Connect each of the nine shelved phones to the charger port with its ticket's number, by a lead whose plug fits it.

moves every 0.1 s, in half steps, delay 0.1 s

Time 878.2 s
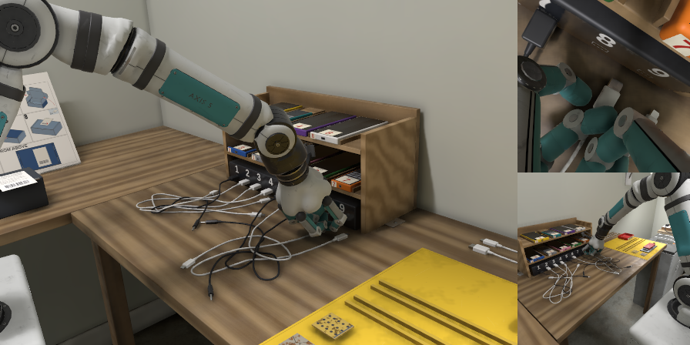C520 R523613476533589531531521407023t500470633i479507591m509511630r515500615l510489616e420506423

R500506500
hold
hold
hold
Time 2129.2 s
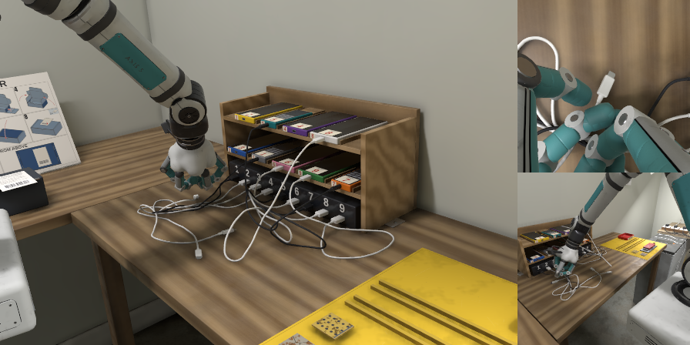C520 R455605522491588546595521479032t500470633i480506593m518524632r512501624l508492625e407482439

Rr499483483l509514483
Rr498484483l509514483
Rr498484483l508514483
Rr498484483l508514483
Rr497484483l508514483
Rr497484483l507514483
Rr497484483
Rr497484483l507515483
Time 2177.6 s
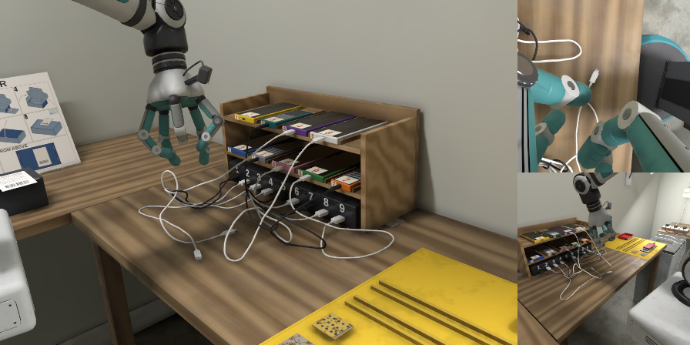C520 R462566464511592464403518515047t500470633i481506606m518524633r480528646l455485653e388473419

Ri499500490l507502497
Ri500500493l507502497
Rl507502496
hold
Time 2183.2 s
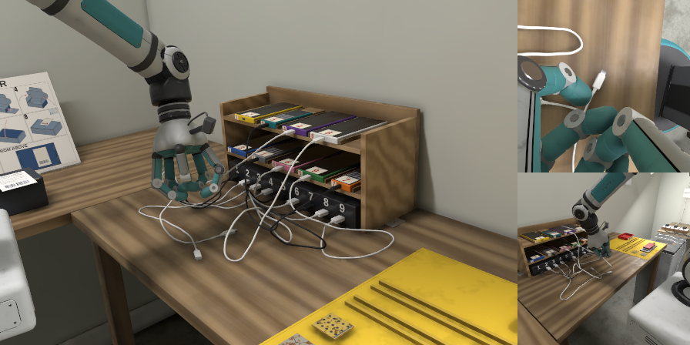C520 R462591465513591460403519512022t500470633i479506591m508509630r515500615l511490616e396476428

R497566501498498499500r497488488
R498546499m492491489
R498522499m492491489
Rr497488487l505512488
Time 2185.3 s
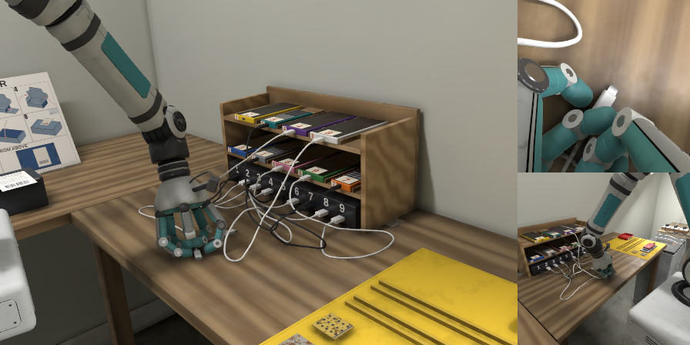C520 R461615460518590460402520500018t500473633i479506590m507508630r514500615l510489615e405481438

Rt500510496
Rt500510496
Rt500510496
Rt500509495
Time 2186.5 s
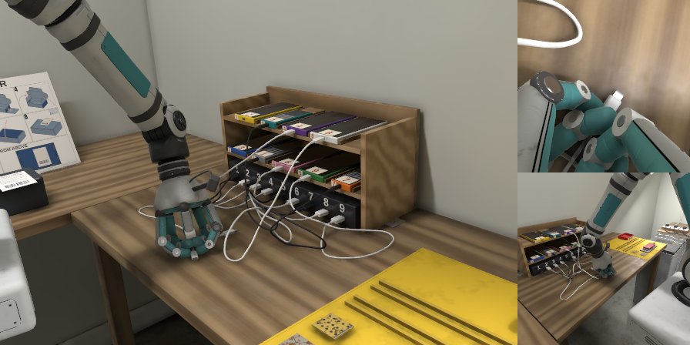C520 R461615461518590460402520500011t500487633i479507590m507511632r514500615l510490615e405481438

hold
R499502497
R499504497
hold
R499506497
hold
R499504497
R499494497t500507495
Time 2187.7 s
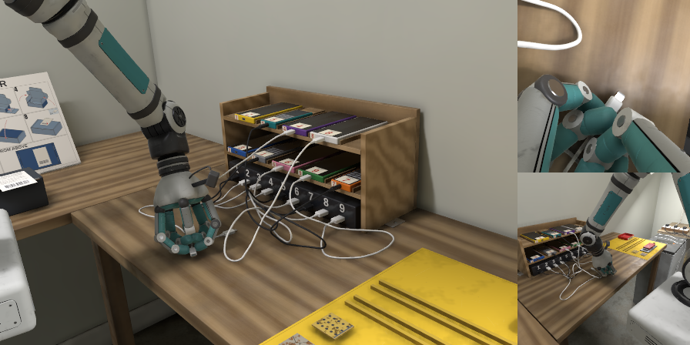C520 R461611461518590460402520500010t500488633i479507590m507513633r514500615l510490616e402479435

Rm497493495
hold
hold
hold
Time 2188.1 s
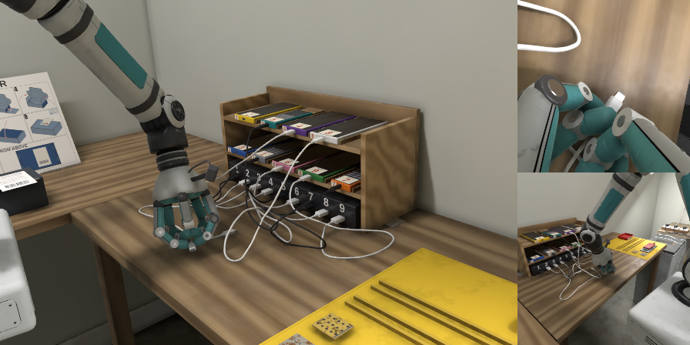C520 R461610461518590460402520500010t500489633i479507590m507513633r514500615l510490616e402479435

hold
R503496504501492498500
R505494507499484497500
R507492513500476496500
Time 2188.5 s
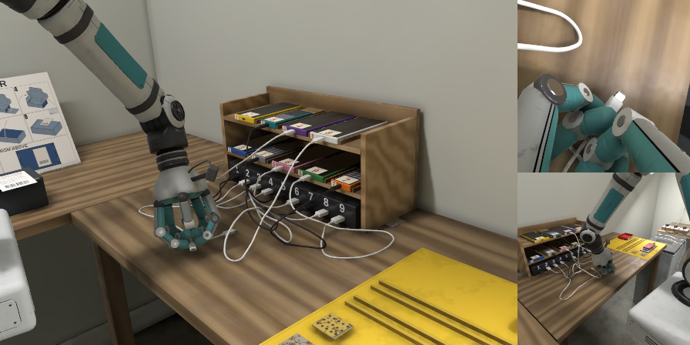C520 R462610462521590460402521496010t500489633i479507590m507513633r514500615l510490616e401479435

R511490517500468496500
R512488520501466494500
R512488520501466494500
R512490520501464494500
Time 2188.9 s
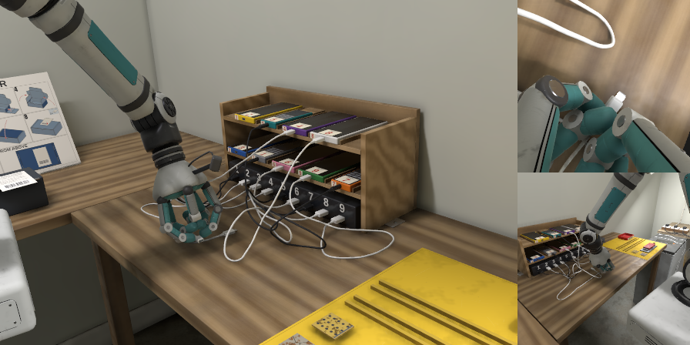C520 R464608465531589466406524476011t500489634i479507590m507513633r514500615l510490616e399478434

R512494523501464494500
R513500526503466495500
R514502528502466497500
R514502528502466497500
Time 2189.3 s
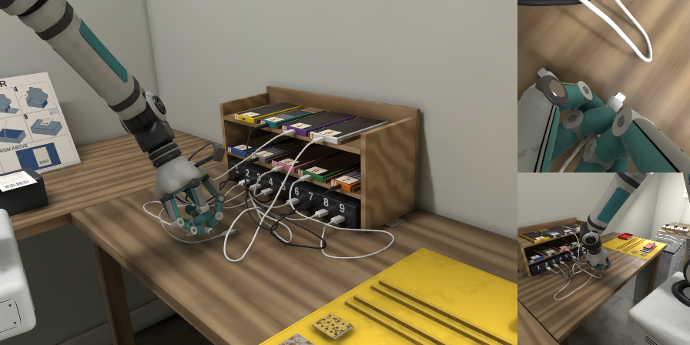C520 R468607472544587478418528450010t500489634i479507590m507513633r514500615l510490616e397477433

R512502527505466496500
R509502521505472496500
R508500514504480497500
hold
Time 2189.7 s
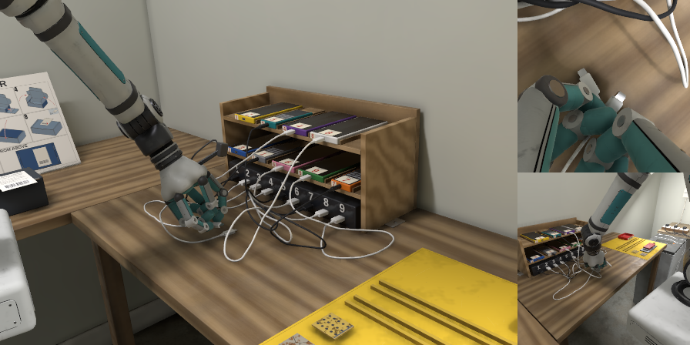C520 R470608478550586490432531433010t500489634i479507590m507513633r514500615l510490616e397477432

R500498500
R499498497500500500500
R499498497
R501498498
R506502501497498501500
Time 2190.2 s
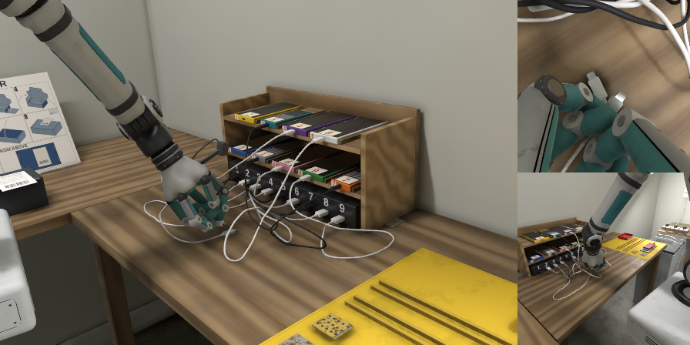C520 R471608479550586492434531431010t500489633i479507590m507513633r514500615l510490616e397477432

R514506503494496503500
R521508507491494504500
R521510507491494504500
R512512502
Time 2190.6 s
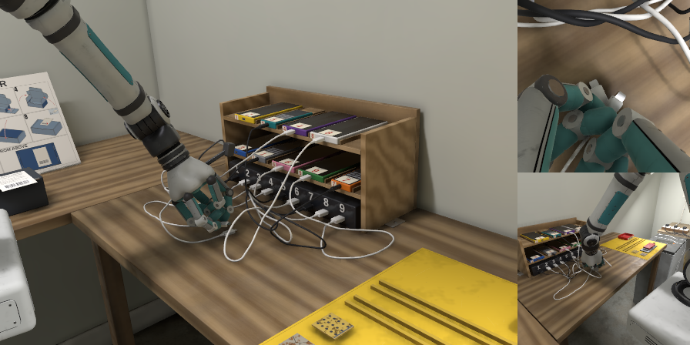C520 R474609480548587489436527428010t500489634i479507590m507513633r514500615l510490616e400478435

R503510499
R499508497
R499504497
R499502497
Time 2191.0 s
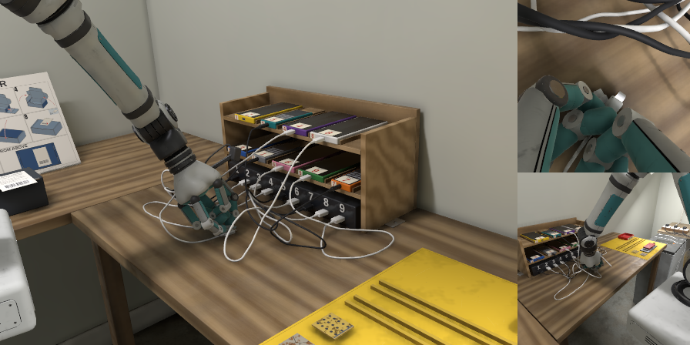C520 R475612481548587488436525427010t500489634i479507590m507513633r514500615l510490616e402480438

hold
hold
hold
hold
hold
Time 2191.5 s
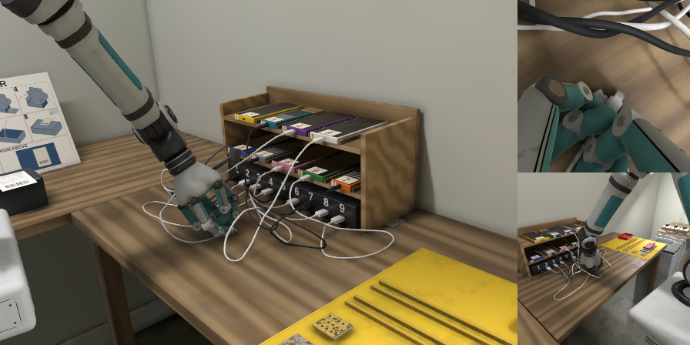C520 R475612481548587488436525427010t500489634i479507590m507513633r514500615l510490616e402480438

hold
hold
hold
hold
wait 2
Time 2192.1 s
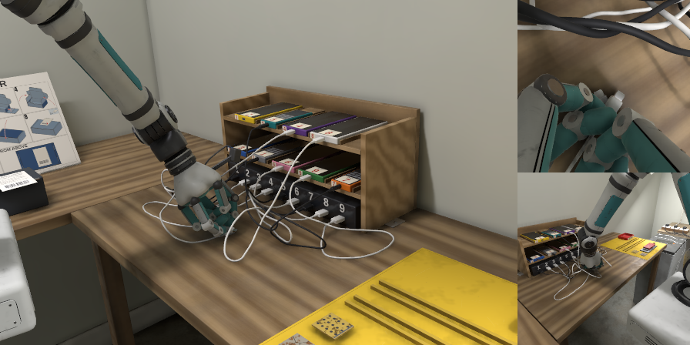C520 R475612481548587488436525427010t500489633i479507590m507513633r514500615l510490616e402480438

Rt500503498i501500502m498496497r500498499l501502499
hold
hold
Rl501502499
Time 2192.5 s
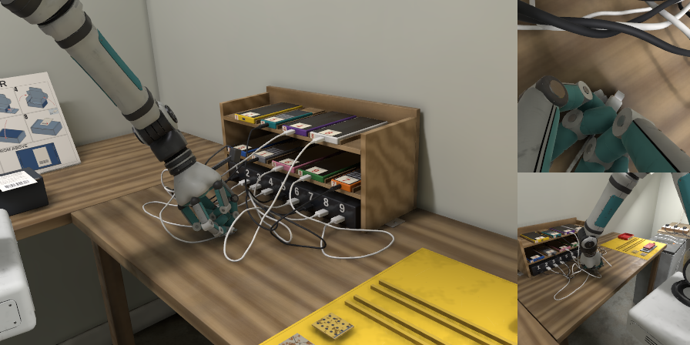C520 R475612481548587488436525427011t500489634i479507590m507513633r514500616l510489616e402480438

hold
Rt500502498m499497498
hold
hold
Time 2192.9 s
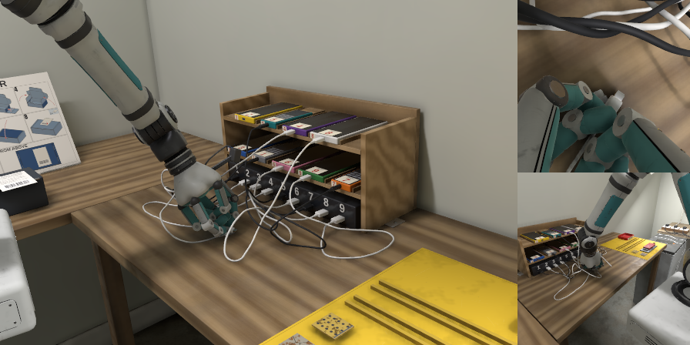C520 R475612481548587488436525427011t500489634i479507591m507513633r514501616l510489617e402480438

Rt500499500m500501500
Rm501500500r500498499
Rm502501501
Rt500499500l501502499
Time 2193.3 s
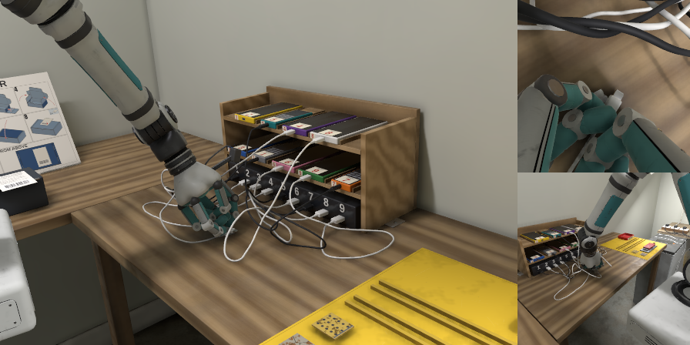C520 R475612481548587488436525427012t500488634i479507591m508513633r514501616l510489617e402480438

Rm502501501
Rt500499500
Rt500499500m501501501
Rm501501501
Rt500499500m501501501
Rt500499500
Rm501501501
Rt500499500m501502501
R498496499t500484505i501500502m510515508r497486485l506514486
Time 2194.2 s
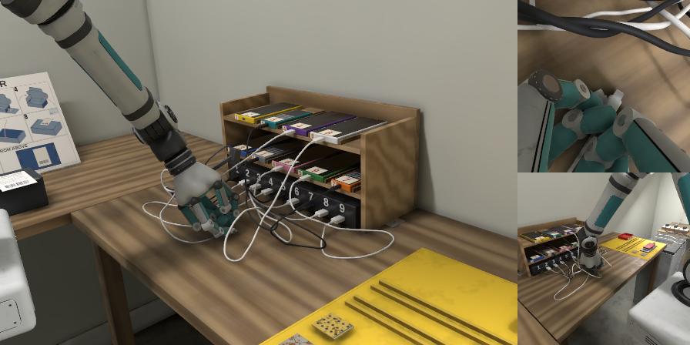C520 R475612481548587488436525427016t500485634i479507591m511515635r514501616l510489617e402480438

R493482501500502500500t500476507m512517509r497485484l506515484
R488468505498506499500t500480503m509513507r497485483l506514484
R477470512497518496500m504505505l506514484
R470484517497526494500t500498498r497485483l506514484
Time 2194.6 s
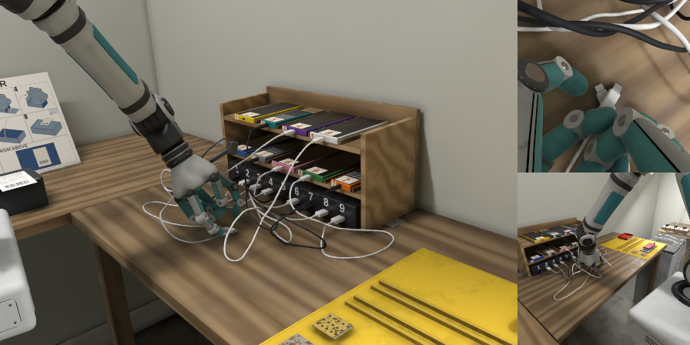C520 R473608482548587485434525429042t500463640i479507590m521530644r514500615l510490616e400479437

R478492511497520496500t500500498
Rl506514484
hold
hold
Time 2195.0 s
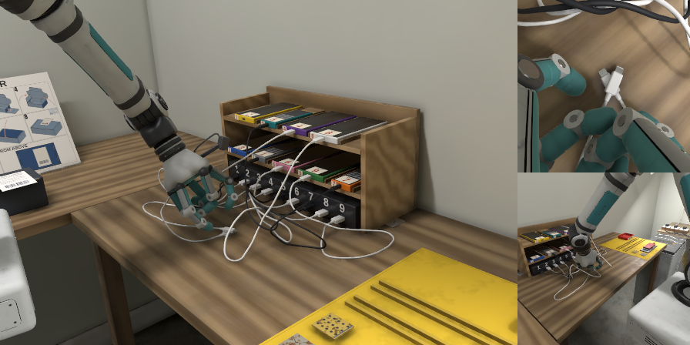C520 R470607484548585479426525437043t500462637i479507590m522530646r514500615l510490616e399480439

Rt500491501m494491500
Rt500512498m494492502
Rt500525497m494491501
Rt500525497m494492499
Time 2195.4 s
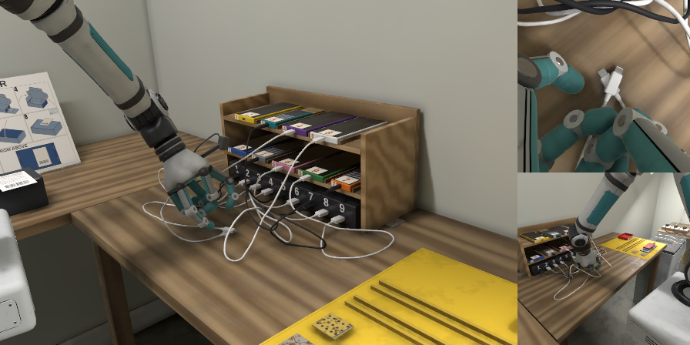C520 R470607484548585479426525437031t500472636i479507590m517523648r514500615l510490616e399480439

Rt500513499
Rt500503501m497496499
Rt500500502
hold
Rt500500501
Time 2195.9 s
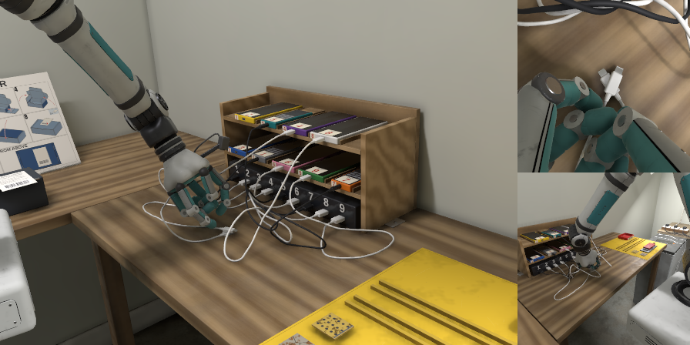C520 R470607484548585479427525437018t500484638i479507590m512517646r514500615l510490616e399480439

Rt500500501
Rt500500501
Rt500499501
Rt500489502m505506500
Rt500481502
Rt500481502
Rt500486501
hold
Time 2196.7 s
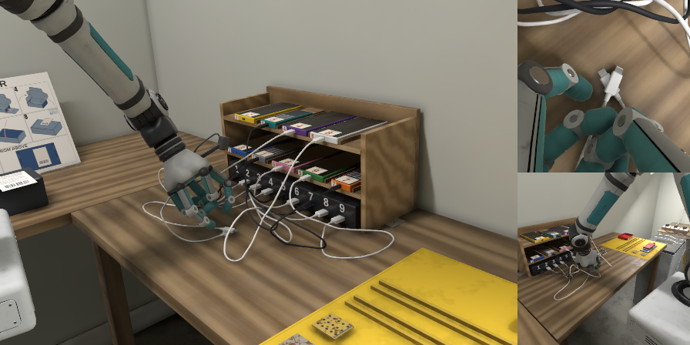C520 R470607484548585479427525437035t500465640i479507590m517522646r514500615l510490616e399480439

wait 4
Rt500499501
hold
Rt500499501
Rt500499501
Rt500493502m495494500
Rt500514500
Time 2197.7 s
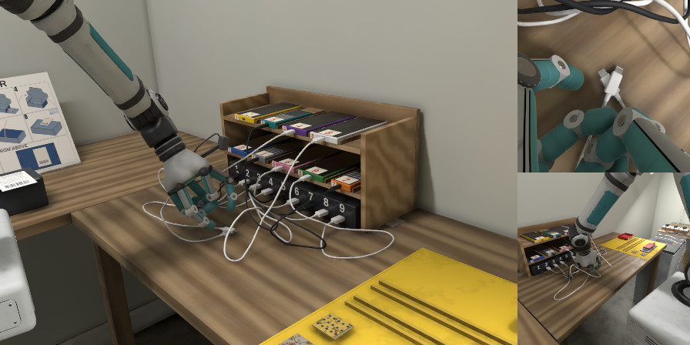C520 R470607484548585479427525437040t500459642i479507590m517523646r514500615l510490616e399480439

Rt500522501
hold
Rt500509501
Rt500501502
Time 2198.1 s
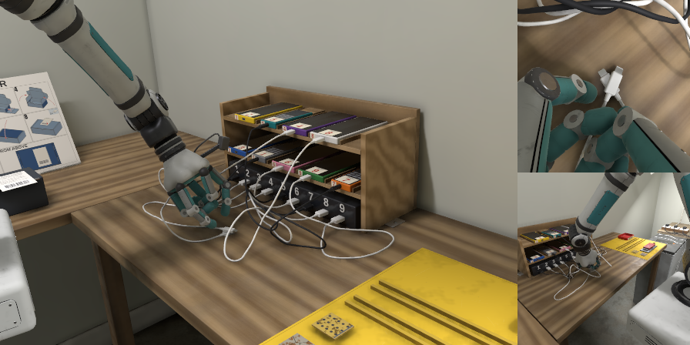C520 R470607484548585479427525437022t500478644i479507590m512517646r514500615l510490616e399480439

hold
hold
Rt500499501
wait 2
Rt500508500m497496500
hold
Rm498497500
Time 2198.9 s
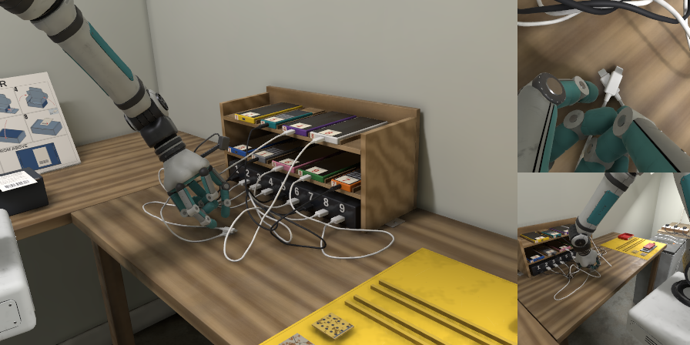C520 R470607484548585479427525437019t500480646i479507590m511515647r514500615l510490616e399480439

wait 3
Rt500501500
hold
hold
R501502498495500502500t500500499r499495496l502504496
R504506497488500505500
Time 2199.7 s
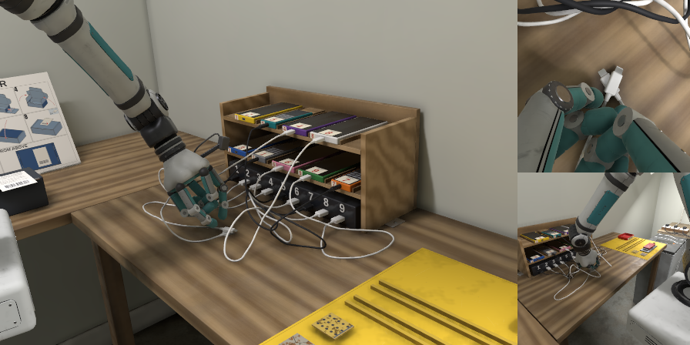C520 R470607484548585479427525437014t500485646i479507590m510513647r514500615l510490616e399480439

R506510497483500506500t500500499
R507512495480502507500t500501499r499496496l502504496
R506512497486502504500t500502498
R504512497495500502500
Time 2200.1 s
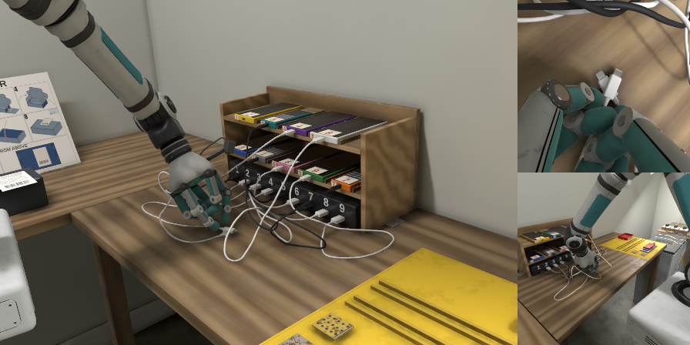C520 R471609483544584468425514435014t500486645i479507590m510513647r514500615l510490616e403483445

R502508497t500502498
R500506496t500502499
R499502497t500502499
Rt500499500
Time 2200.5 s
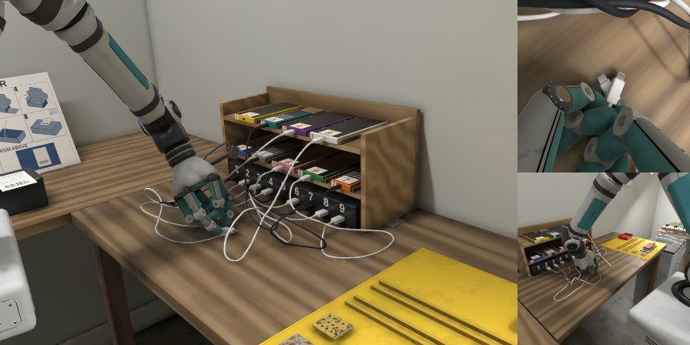C520 R472611483543584466425512435012t500488643i479507590m510513646r514501615l510490616e404485447

Rt500497500
Rm499500500
Rt500508496m498498500
Rt500507497
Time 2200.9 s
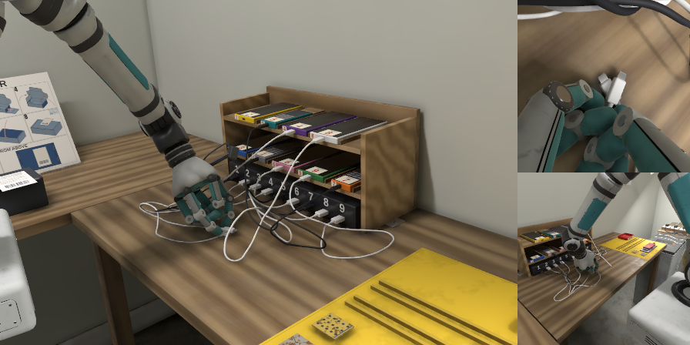C520 R472611483543584466425512435013t500486642i479507590m510513646r514501615l510490616e405485447

Rt500507497
Rt500507497
Rm499500500
Rt500507497
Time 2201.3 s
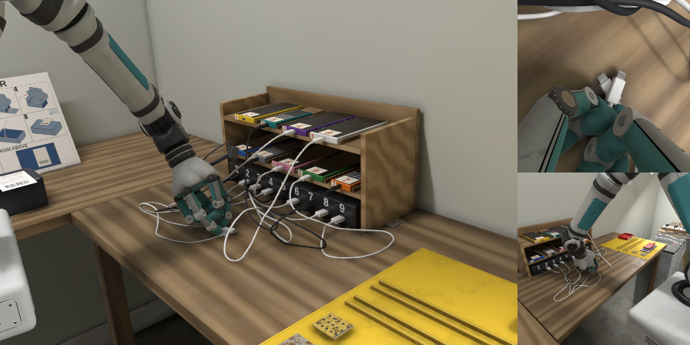C520 R472611483543584466425512435005t500496639i479507590m508511646r514501615l510490616e404485447

Rt500507495
Rt500507495
Rt500507495l502504496
Rt500507495
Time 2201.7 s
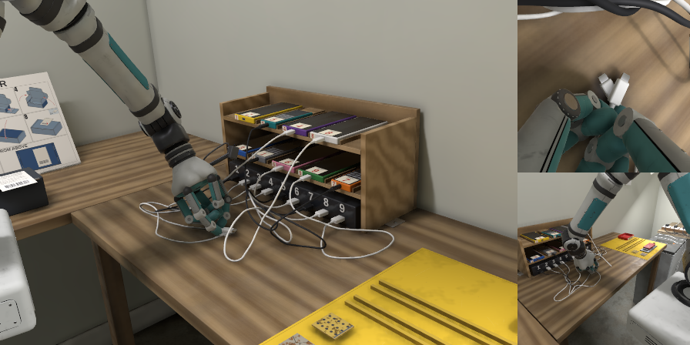C520 R472611483543584466425512435005t500498638i479507590m508512647r514501615l510491616e404485447

Rt500507495r499496496
Rt500507495l502504496
hold
Rt500496501m498499500
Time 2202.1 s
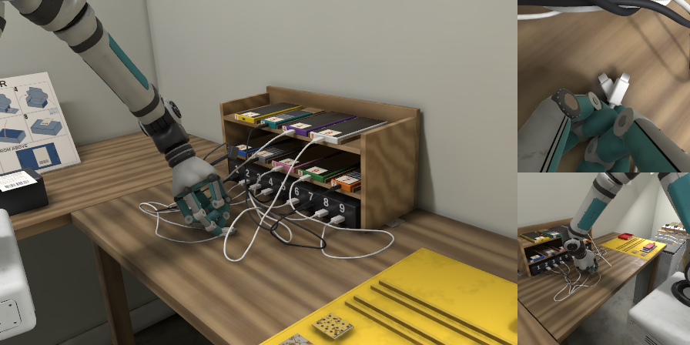C520 R472611483543584466425512435004t500498638i479507590m508512647r514502615l510491616e404485447

Rm499499500l502504496
Rt500496501m501501500
Rt500496501m502501500l502504496
Rt500496501
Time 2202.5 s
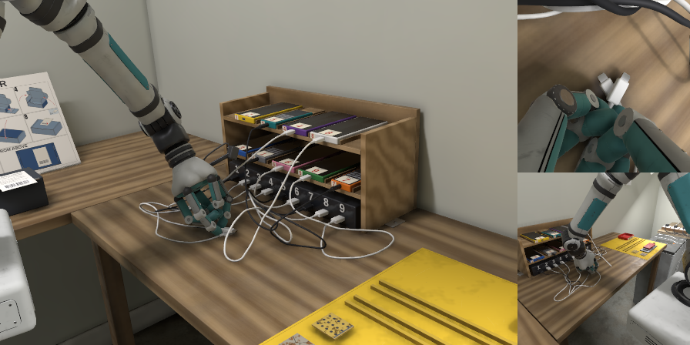C520 R472611483543584466425512435007t500494639i479507590m507512647r514502615l509491616e405485447

Rt500496501
Rt500496501
Rt500496501
Rt500496501
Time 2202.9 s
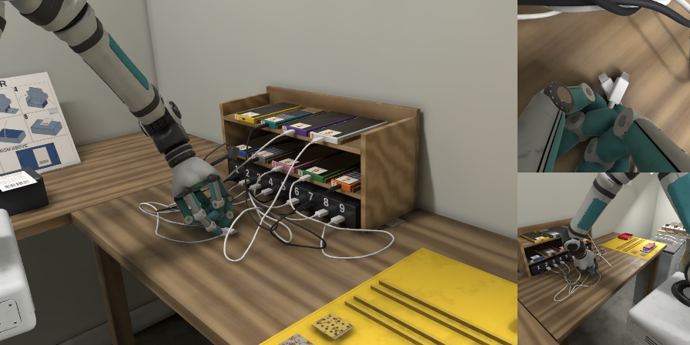C520 R472611483543584466425512435011t500489640i479507590m508512647r514502615l509491616e404485447

Rt500496501
Rt500496501
Rt500496501
Rt500496501
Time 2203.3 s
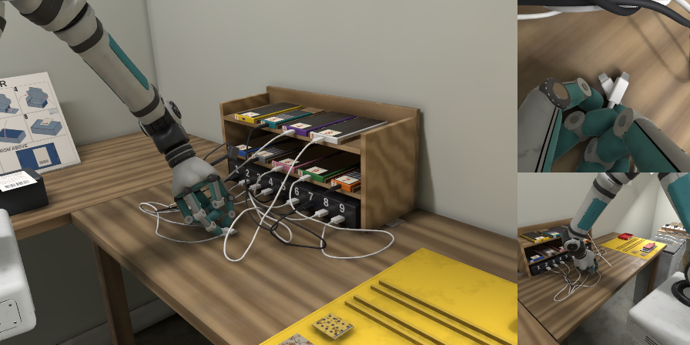C520 R472611483543584466425512435014t500484641i479507590m508512647r514502615l509491616e404485447

Rt500488501r497485485l506514484
Rt500488500
Rt500492499
Rt500499497r497485484
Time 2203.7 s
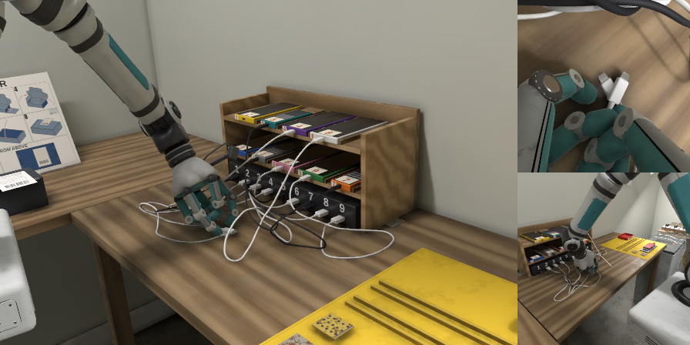C520 R472611483543584466425512435022t500472642i479507590m508512647r514502615l509492616e404485447

Rt500502497
hold
Rt500501498r497485485
Rt500501499
Rt500501499
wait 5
Rt500499501
hold
hold
Rt500486502
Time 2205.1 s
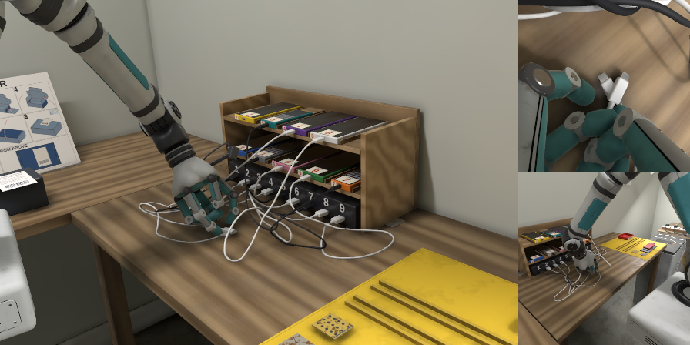C520 R472611483543584466425512435021t500474639i479507590m508512647r514502615l509492616e404485447

Rt500486502
hold
Rt500496501
hold
